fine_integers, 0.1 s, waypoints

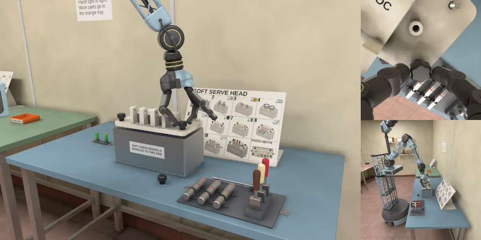R 698 -139 211, 9 -7 -99, 79 -60 11, 28, tips 0 -27 176, 30 108 170, 0 25 178, -30 108 170. Base. Camera 6 -876 486, 66 71 -26, 73 -69 -3
69850,-13855,21141,27244,13468,727,2848,0,-2709,17586,3034,10802,17027,0,2468,17807,-3034,10787,17037,0,0,0

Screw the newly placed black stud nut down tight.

69705,-13464,24593,27157,13664,775,4146,0,-3377,17586,3034,11752,16327,0,3145,17824,-3034,11587,16487,-10,0,-11
